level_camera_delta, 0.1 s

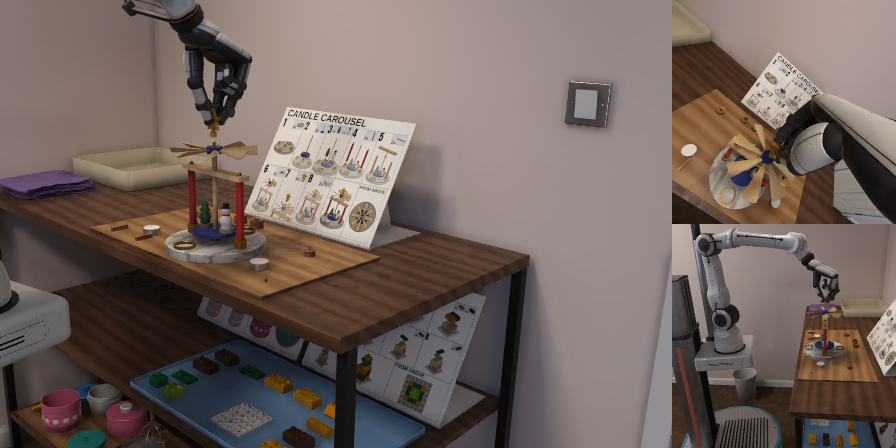R -243 166 1409, 1 100 2, 59 -2 81, 2, tips 21 55 176, 34 79 177, 10 77 178, -14 60 80, -31 59 73. Base. Camera 456, 1 27 96, 100 -3 0

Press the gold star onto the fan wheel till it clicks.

R500501501501499500498t503531487i497486495m498484491r500500500l501500500 B500500500
